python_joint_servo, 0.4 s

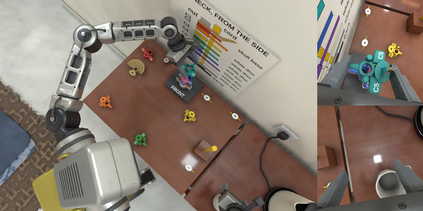R joints 113 79 -104 117 -91 72 21, 446 -327 184, 42 13 -90, 30 -95 0, 80. L joints 105 45 -102 74 129 -66 130, 570 181 217, 19 -59 -79, -95 -31 0, 67. Torso joints 361. Base. Camera 263 -67 1117, 12 19 -97, 86 -52 0
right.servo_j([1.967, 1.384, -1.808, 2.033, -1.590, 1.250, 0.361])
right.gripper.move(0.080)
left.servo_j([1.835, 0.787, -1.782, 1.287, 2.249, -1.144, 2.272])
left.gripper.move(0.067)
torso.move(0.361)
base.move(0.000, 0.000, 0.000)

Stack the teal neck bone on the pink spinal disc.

right.servo_j([1.968, 1.383, -1.807, 2.032, -1.588, 1.252, 0.361])
left.servo_j([1.742, 0.797, -1.827, 1.314, 2.240, -1.023, 2.214])
left.gripper.move(0.060)
torso.move(0.360)
